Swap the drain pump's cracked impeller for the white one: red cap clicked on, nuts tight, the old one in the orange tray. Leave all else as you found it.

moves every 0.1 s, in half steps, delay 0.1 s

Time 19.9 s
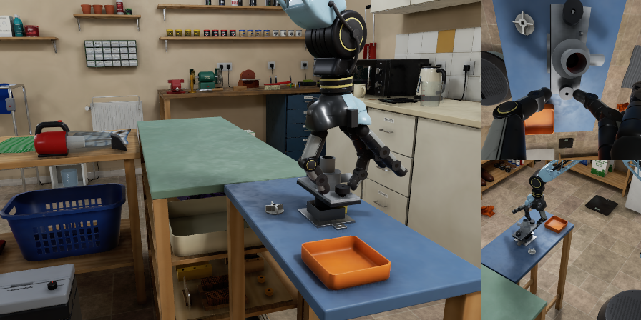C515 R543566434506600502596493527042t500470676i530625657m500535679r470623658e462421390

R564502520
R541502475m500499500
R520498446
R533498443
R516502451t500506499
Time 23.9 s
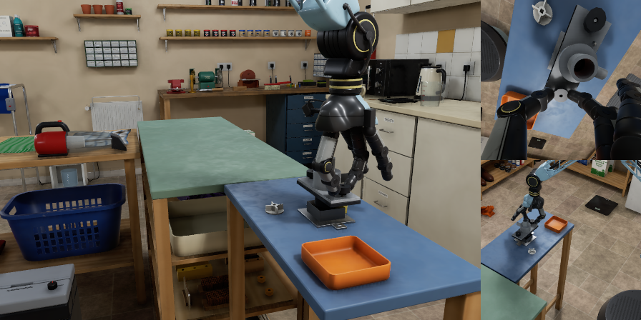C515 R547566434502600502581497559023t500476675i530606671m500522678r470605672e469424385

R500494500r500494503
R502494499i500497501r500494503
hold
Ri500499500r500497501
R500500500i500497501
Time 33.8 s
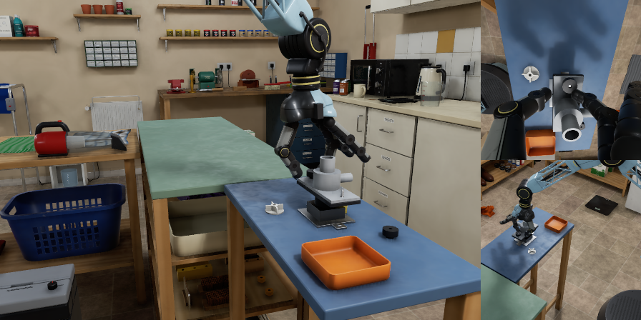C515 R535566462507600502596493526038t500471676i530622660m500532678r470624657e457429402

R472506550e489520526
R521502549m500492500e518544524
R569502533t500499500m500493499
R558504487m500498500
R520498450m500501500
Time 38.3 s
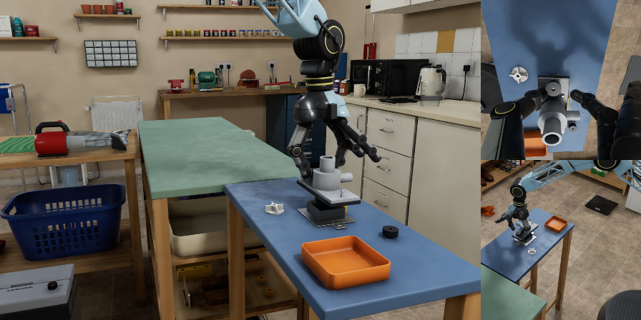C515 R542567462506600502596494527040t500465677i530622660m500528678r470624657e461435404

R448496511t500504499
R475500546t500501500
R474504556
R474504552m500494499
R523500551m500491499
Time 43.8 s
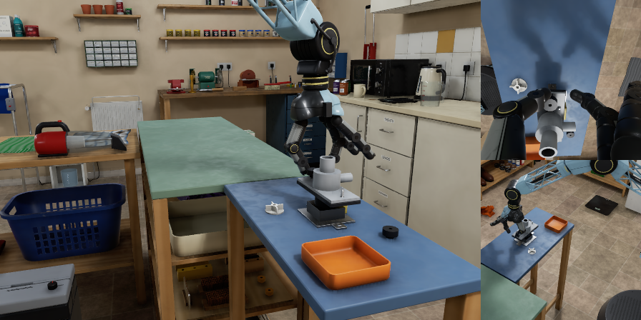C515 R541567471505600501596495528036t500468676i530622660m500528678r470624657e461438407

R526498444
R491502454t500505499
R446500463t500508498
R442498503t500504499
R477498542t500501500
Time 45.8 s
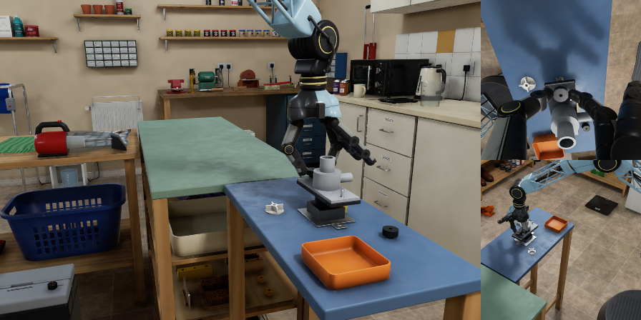C515 R538566465503600501599497511026t500475676i530621660m500524679r470624657e459435406

Rt500512495i500496503m500478491r500493506
R500500500500494500500t500513495i500494505m500477491r500493506
R500500500500468500500t500514495i500494504r500492506
R502500499500442500500i500496503r500492506
R500498497500434500500i500496502r500492506
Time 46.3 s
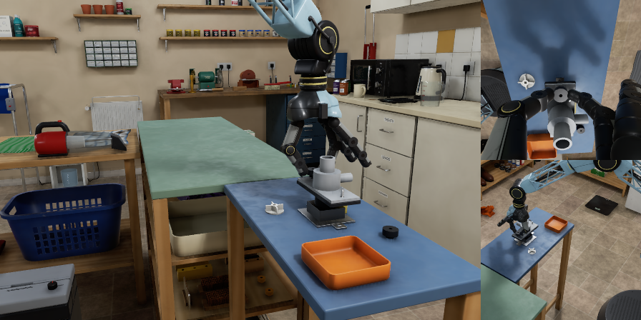C515 R538567466503600501596497526023t500476675i530612668m500522678r470615665e460435405

R499498498500438500500i500494504r500492505
R500496500500462500500i500496503r500492505
R500496500i500494503r500492505
R502494499i500498501r500492504
R500492500500500500500
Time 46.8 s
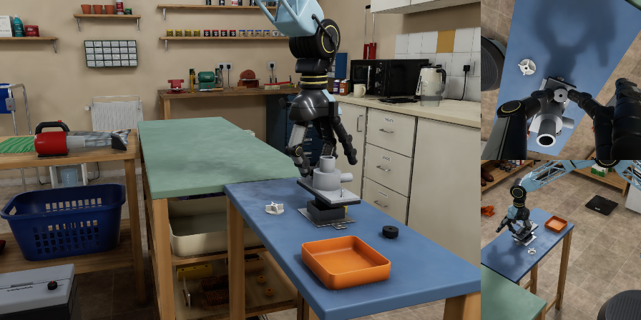C515 R538566465502600502581497559023t500476675i530604672m500522678r470603672e464433401

Ri500497502
Ri500496502r500496502
hold
hold
R500486500i500498501r500498501
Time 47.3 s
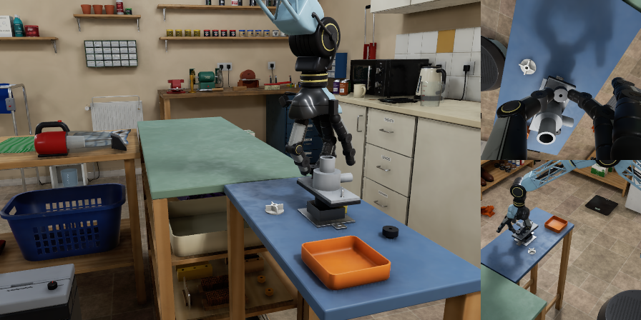C515 R538565466502600502581497559023t500476675i530600674m500522678r470596676e463433401

R498476504500504500500
R492482526500514500500
R485502551498524501500
R477536574498534501500
R474562579500540500500
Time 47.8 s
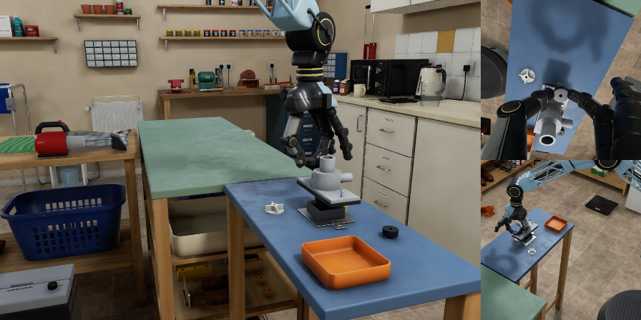C515 R536563473502600501588498548023t500476675i530599675m500522678r470595676e461434403

R480576564502532499500
R487578542502520499500
R494566519502510499500
R498550507502504499500
R498530501
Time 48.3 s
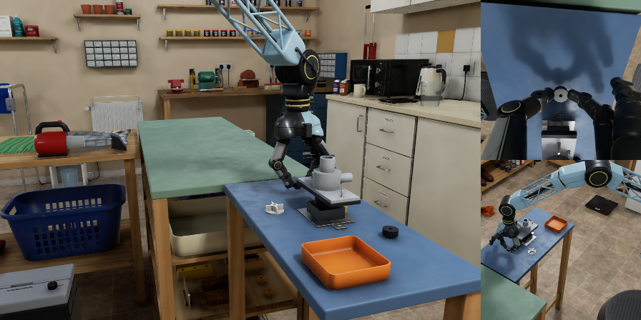C515 R532582485502600500596498528023t500476675i530599675m500522678r470595676e460451416

R500520500
hold
hold
hold
hold
R500500500500502500500t500507498m500489497
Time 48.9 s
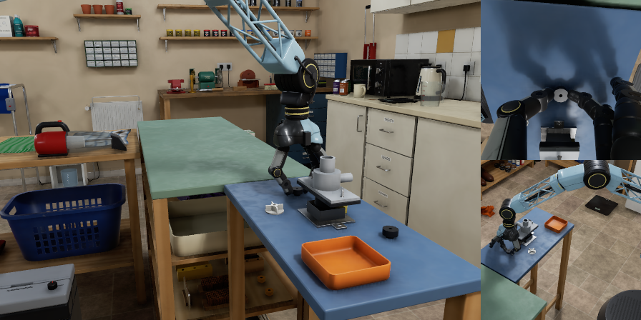C515 R532585486503600501596497528023t500476675i530599675m500522678r470595676e461454417

Rt500499500m500499500
Rm500501500
Rt500499500
Rm500500499
Rt500499500m500501500
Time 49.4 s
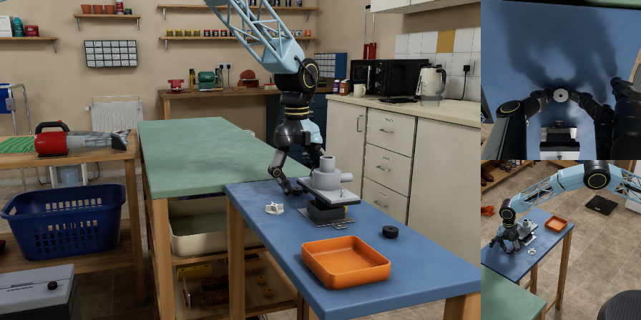C515 R532585486503600501596497527026t500474676i530599675m500524678r470595676e461454417

Rt500495500i500502499m500505500r500502499
R502498499t500490500i500513492m500510500r500515491
R500484497t500488500i500516490m500512500r500519489
R500468497t500489500i500516490m500511500r500520488
R503444490503510500500i500514489r500517488
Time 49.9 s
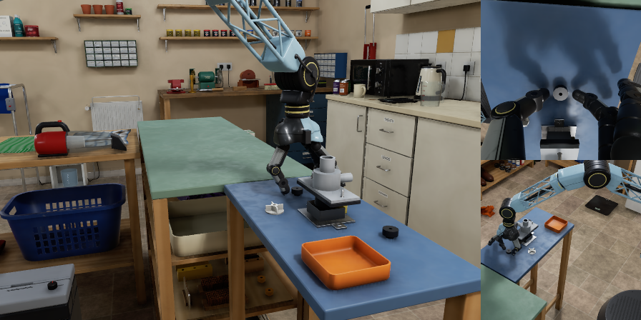C515 R532583485503600501596497527046t500465676i530611668m500534678r470610668e461453417

R506428481506524498500i500510491m500503500e474442482
R509416461511546494500i500507494r500507494
R512414449514562492500i500505496
R516422441516570491500
R516434441516570491500r500501499
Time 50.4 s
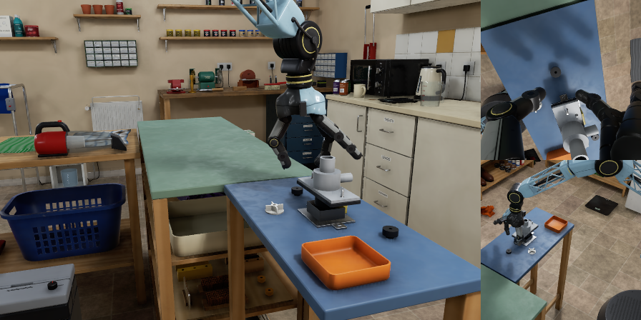C515 R534563477509599508599492489056t500459676i530625657m500538678r470624658e453436411

R513444440516570491500
R514448442516570491500
R516456441516572491500
R516464444514570492500
R512474446513566490500
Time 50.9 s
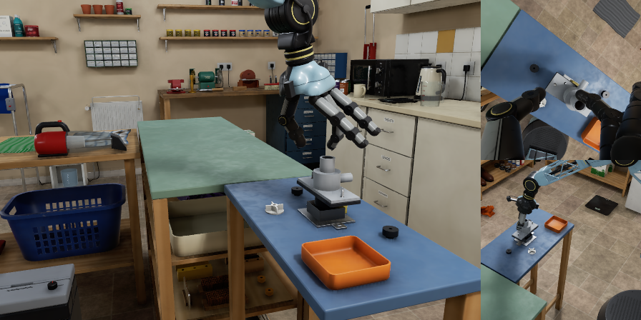C515 R539549459526596512565492424056t500459676i530625657m500538678r470624657e437418405

R513482450511560492500
R510498460510550493500
R509512468508540494500
R504518482505524496500
R500518493500510497500
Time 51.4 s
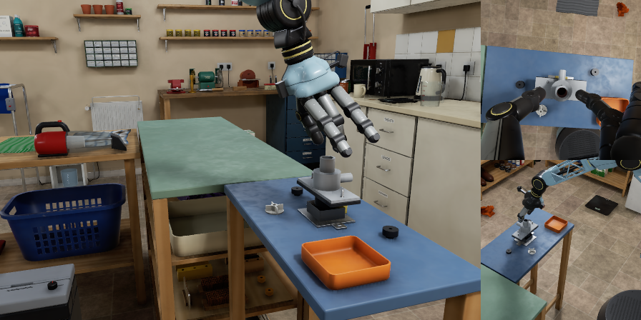C515 R541548450535593508529498404056t500459676i530625657m500538678r470624657e429418408

hold
R502506499
hold
hold
hold
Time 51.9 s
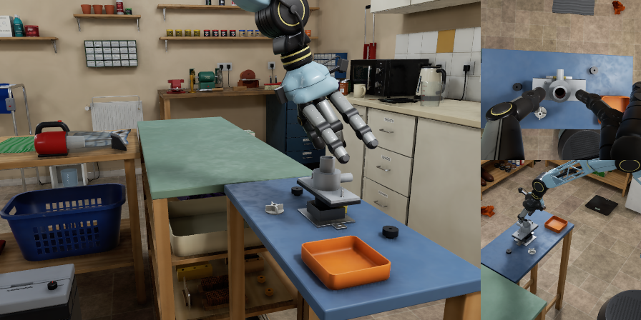C515 R542550449536593507527497404056t500459676i530625657m500538678r470624657e428420410

hold
R498498501
hold
R498500501
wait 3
R500516497t500503500m500497500
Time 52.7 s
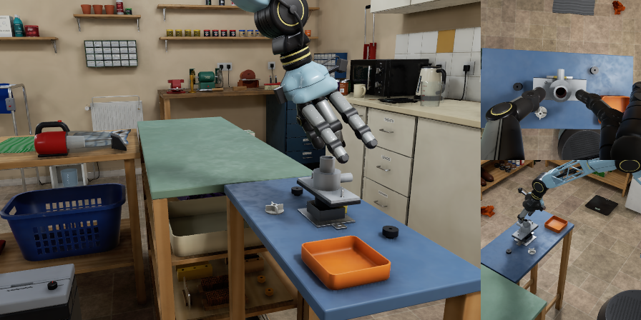C515 R541550450536593507527497404056t500459676i530625657m500538678r470624657e428420410

R500530497t500507500m500493500
R502536499t500510500m500490500
R502528499t500512500m500488500
R499520498t500512500m500488500
R499512498t500503499i500499501m500495499
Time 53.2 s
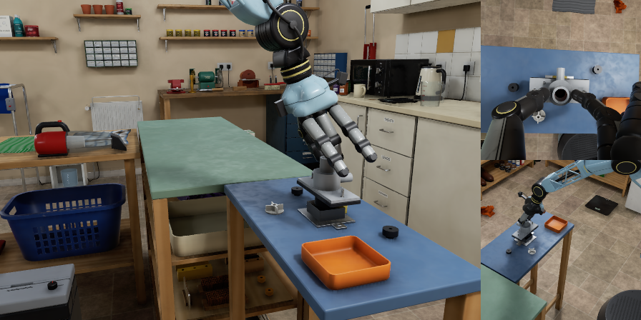C515 R542557449536593507527497404035t500469676i530625657m500527678r470624657e430423411

Rt500511497i500495504m500483494r500495504
R500502500501502502500t500520492i500493506m500468486r500493506
Rt500528489i500493506m500460480r500493506
R500500500500500500500i500492506r500492506
Rt500527489i500492506r500492506
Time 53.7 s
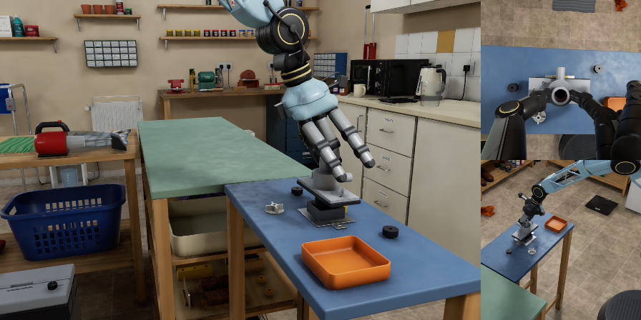C515 R542558449536593507526498403025t500474675i530618663m500522677r470618663e431423412

Ri500492506m500461480r500492506
Ri500492505r500492505
Ri500492505r500492505
R500498500i500493504r500492505
R500488500i500493504r500492505
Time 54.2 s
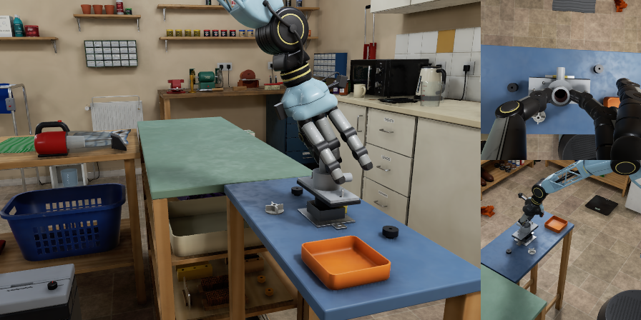C515 R541558449536593507526497404025t500474675i530605671m500523677r470605672e431423412

R500478500
R499470498i500495502r500497501
R500468500
R500466500i500497501r500499500
R497466502i500496502r500497501
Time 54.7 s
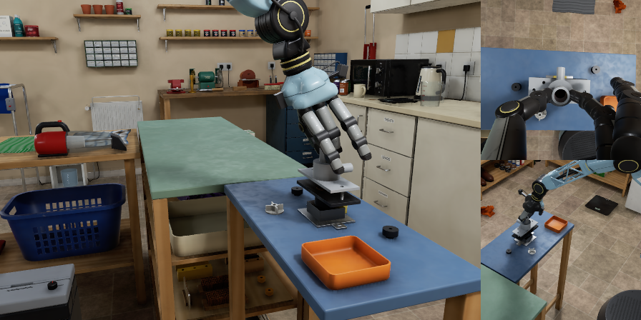C515 R541552449536593507526497404025t500474675i530598675m500523677r470599675e429421410

R485470516
R467476537r500496502
R442486560
R429496575
R420510584
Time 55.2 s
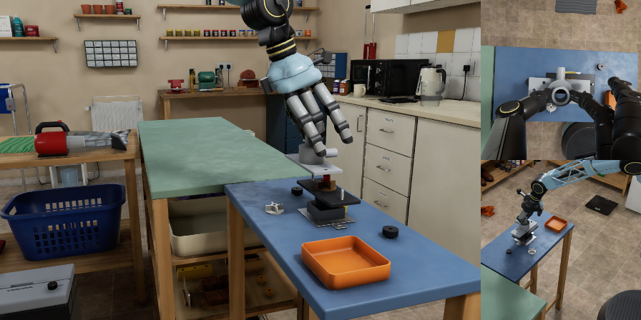C515 R533546459536593508526498404025t500474675i530594677m500523677r470595676e421419411

R420522584
R422532583
R425542580
R430556574
R439568562
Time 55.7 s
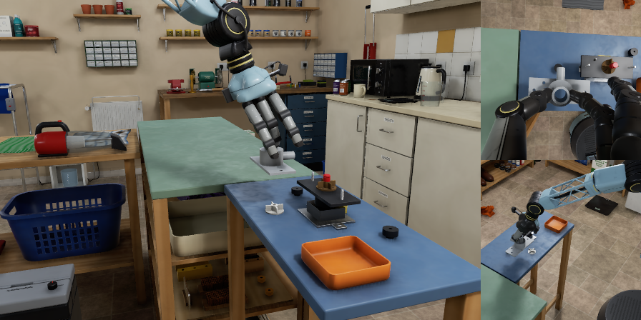C515 R512554481536593507526497403025t500474675i530594677m500523677r470594677e406428421

R455572543
R471568529
R486556515
R495542506
R498526501
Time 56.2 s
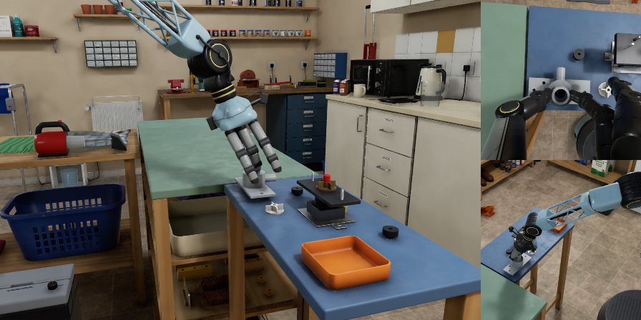C515 R504571490536593507526497404025t500474675i530594677m500523677r470594677e401440430

R499516498
hold
R499502498
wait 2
Rt500514495m500479492
Rt500500499m500499500
Rt500499500m500501500
R502502499
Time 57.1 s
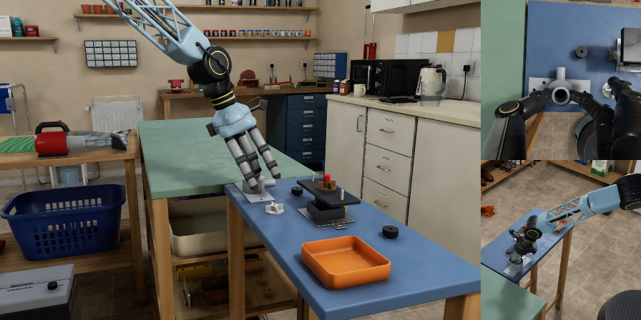C515 R503574490536593507526497404028t500473675i530594677m500524677r470594677e402442431

Rt500499500
Rm500500499
Rt500496500m500503500
R500498500m500504500
R500486500t500497500
R502470499500498500500i500514493r500514493
R512458486500494500500i500517491m500502501r500517491
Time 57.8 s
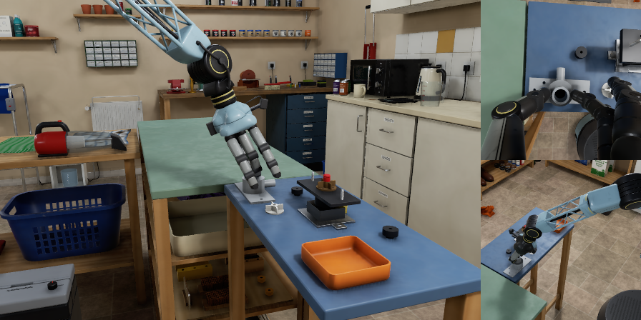C515 R503572490536593507526497404037t500468675i530595677m500528677r470595677e402442431

R526454471500486500500i500517490r500517490
R548454450500474500500t500499501i500514490r500514490
R564458432500464500500i500513490m500501500r500512491
R570468426500462500500i500511491r500511491e592432432
R565476427500464500500e580450441
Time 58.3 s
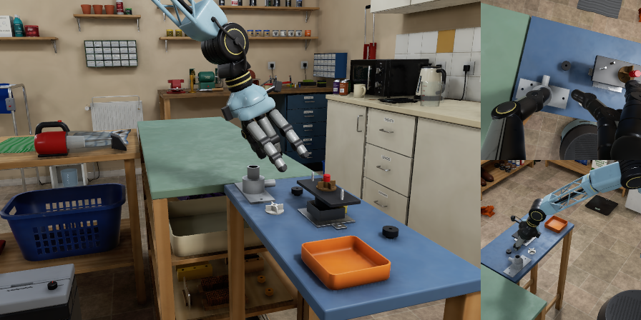C515 R514561479534593515547497412040t500467676i530619662m500530678r470619662e413427420

R559484432498464501500r500504496e576462444
R562488432498464501500e577470446
R566492431500464500500i500501499e575476447
R563496434500466500500e572484452
R560500436500466500500e565492460
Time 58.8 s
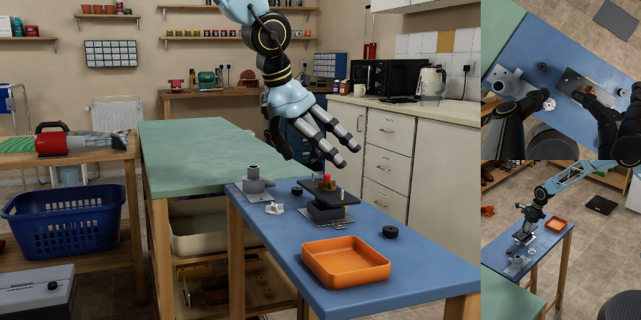C515 R531558461528593524573496432040t500467676i530624657m500531678r470624657e433417405

R551502445500470500500e559496462
R541506455500478500500
R526508471500486500500
R514508485500492500500
R505506496
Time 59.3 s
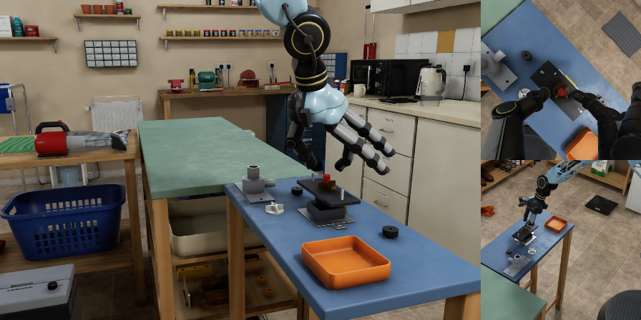C515 R541559449522593529586495449040t500467676i530625657m500531678r470624657e448416396

R503502498
hold
hold
R500510500t500502500m500499500
R500520500t500506500m500495500
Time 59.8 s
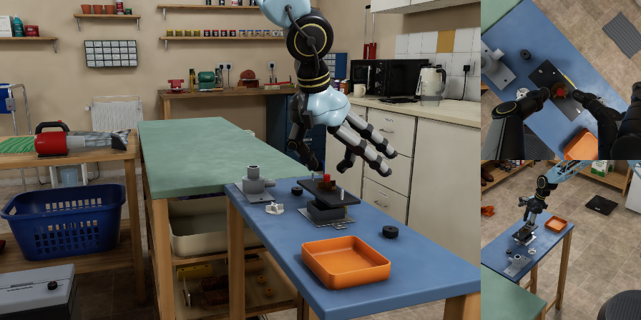C515 R542560449522593530586495450040t500467676i530625657m500531678r470624657e449416395

R500524500
R500520500t500506500m500495500
R500514497t500506500m500495500
R502512499t500506500m500495500
R500508500t500505500m500495500
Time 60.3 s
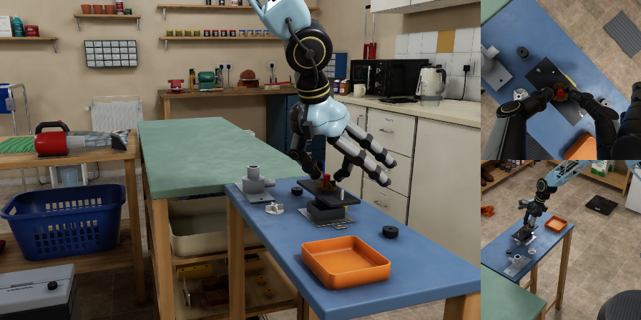C515 R542565449522593529586495450026t500475676i530625657m500524678r470624657e452419396

R498504501t500505500m500495500
Rt500505500m500495500
Rt500505500m500495500
Rt500505500m500495500
Rt500501500m500495500
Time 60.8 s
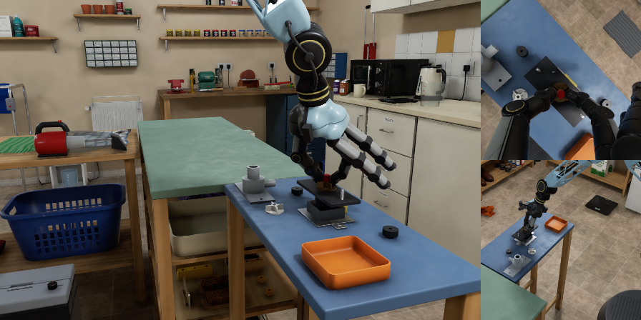C515 R542566449522593530586495450012t500482676i530625657m500517678r470624657e453419396

Rt500511495i500497503m500484493r500497503
Rt500522489i500493506m500468483r500495505
Rt500531483i500493506m500457472r500493506
Rt500529484i500492506m500458474r500492506
Rt500527486i500492506m500460476r500492506
Rt500522490i500492506m500467483r500492506
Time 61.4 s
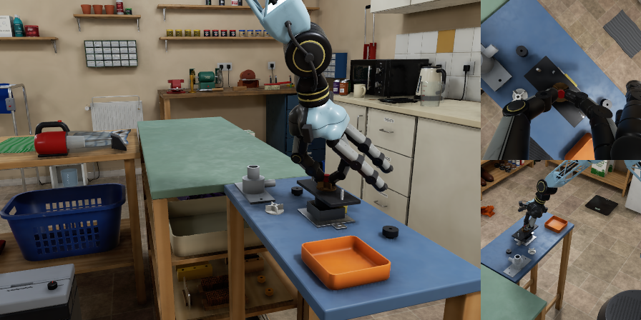C515 R542566449522593529586495450007t500484675i530617663m500515677r470617663e453419396

Rt500517493i500492505m500475488r500492505
R503492500t500513495i500492505m500480491r500492505
R502486499i500492505r500492505
R500482500t500516494i500492505m500478490r500492505
R500482497t500519492i500492504m500473487r500492505
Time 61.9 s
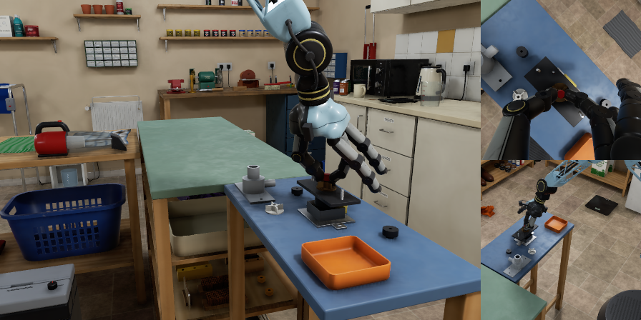C515 R542564449522593530586495449009t500483676i530604672m500515678r470605672e452418395

R504484489t500514494i500494503m500480491r500494503
R507484475499500498500i500496502
R513490453498500497500i500496502
R518500437496500495500i500497501r500498500
R519508439
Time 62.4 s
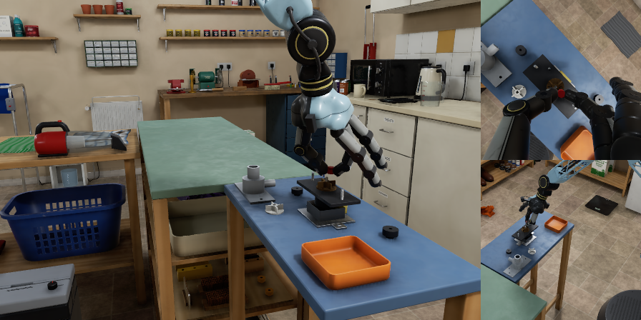C515 R544561442524593529586493450008t500484676i530596676m500515678r470597676e452415390

R514512452498500497500r500498501
R507516472
R500516490
R500510497
hold
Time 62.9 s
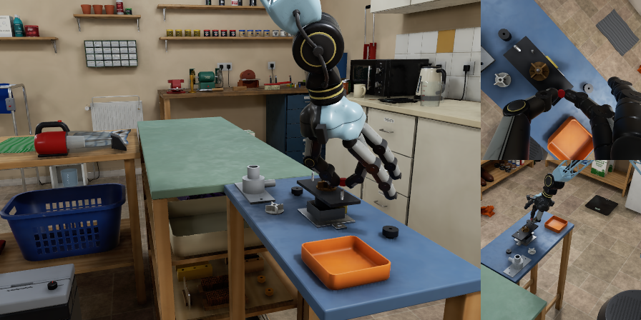C515 R546564433526593527586491450008t500484676i530594676m500515678r470595676e456415387

hold
R498502501
R498504501
R500506500
R500508500
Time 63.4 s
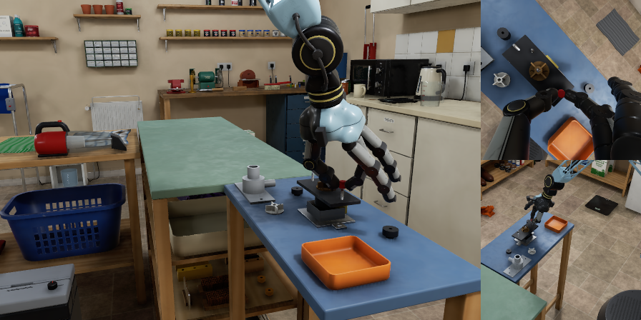C515 R546565433526593527586491450008t500484676i530594676m500515678r470595677e456415387

R500510500502500499500
R500512500
R502512499m500479491
R500508500
R501504502t500516493m500474488
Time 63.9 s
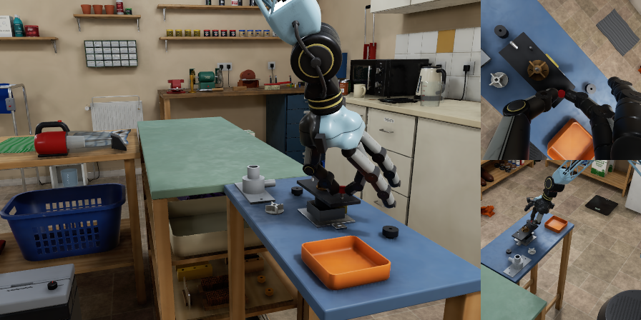C515 R546568433526592528586491450008t500484675i530594676m500515678r470595677e459416386

R501502502t500519491m500470484
Rt500522490m500466482
Rt500525488m500462478
Rt500520491m500469484
Rt500507498m500489496
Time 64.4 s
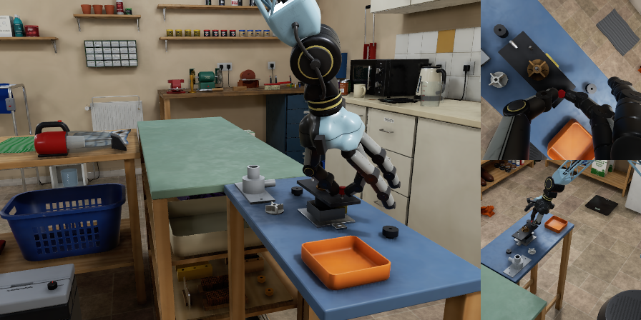C515 R546568433526592528586491450007t500484675i530594676m500515677r470595677e459416386

Rt500499500m500500501
Rt500499500m500501500
Rt500499500
R501500502t500499499m500500499
Rt500497499m500502499
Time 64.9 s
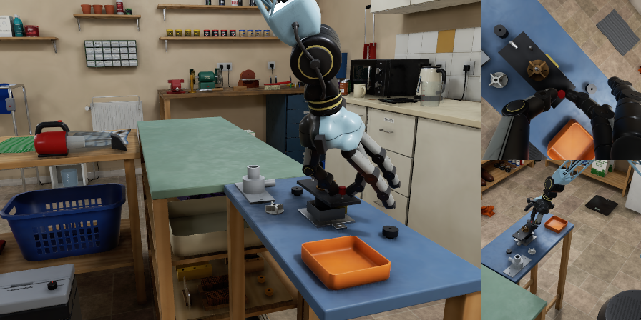C515 R546568433526592528586491450012t500482676i530594676m500517678r470595677e459416386

Rt500492500i500510495m500507500r500510495
R500496500t500488500i500517491m500511500r500517491
R500484500498498501500t500487501i500517490m500512501r500521487
R500474503498496501500t500488500i500516489m500511500r500519487
R497474512491484502500t500488500i500515489m500511500
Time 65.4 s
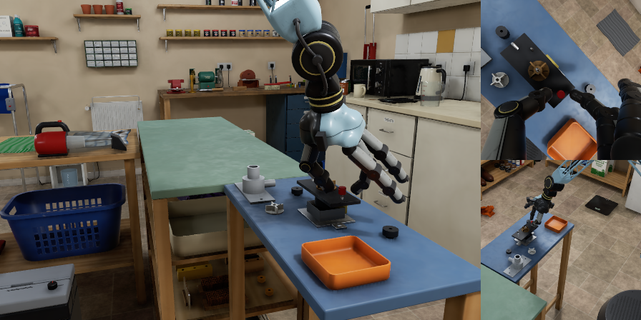C515 R546566433526593528586491451035t500470676i530610668m500529678r470613667e458416387

R495480524484468505500t500488500i500511492m500511500r500508493
R493486540476452508500t500488500i500507495m500511500r500504496e482528550
R492490546472442509500r500503497e489538556
R492494546469438508500t500495500i500501499e495544554
R490498544472442509500e500544544
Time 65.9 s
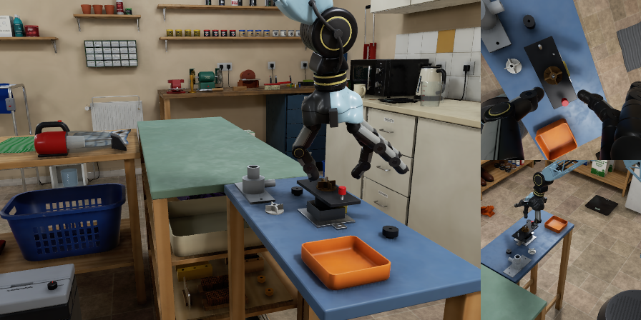C515 R544562443510598515599491495065t500455676i530623659m500543678r470624657e453422399

R492502536476452508500i500502498
R494502529482462506500
R497504520488476504500
R498506511493486500500i500503497
hold
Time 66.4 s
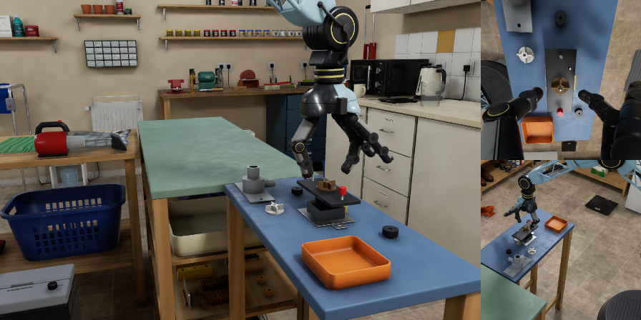C515 R543562449503600502597497526066t500454676i530622659m500544678r470624657e454429405

R498500501500498500500
hold
hold
R500512500t500502500i500502498m500498500
R502522499500502500500t500505500m500495500
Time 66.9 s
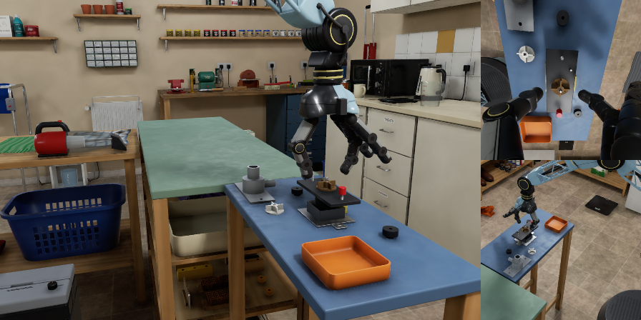C515 R542563450503600501596497528066t500454676i530622659m500544678r470624657e454430405

R502526499t500509500m500492500
R500520500t500511500m500489500
R499514498t500512500m500488500
R499510498t500504500m500497500
R500506500t500504499i500502498m500495499r500498502
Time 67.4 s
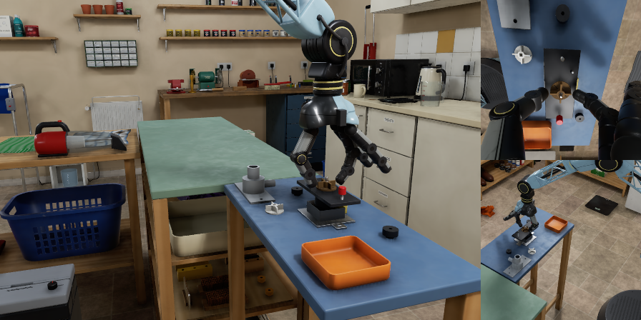C515 R542568449503600501596497527042t500466676i530621660m500531678r470624657e456433407

Rt500506499i500497502m500491498r500493506
Ri500493505
Ri500492506r500492506
Rt500506499i500495503m500492498r500492506
Ri500499501r500492506
